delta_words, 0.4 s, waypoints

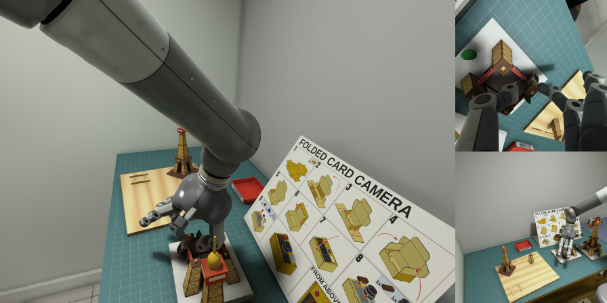R -67 398 410, -28 95 13, -86 -31 41, 22, tips 0 -23 175, 30 102 173, 0 22 178, -30 106 172. Base. Camera 480, 2 40 92, 100 -5 0

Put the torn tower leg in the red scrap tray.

R up 11 close 14t500519493i500499501m500473488r500500499 B500500500
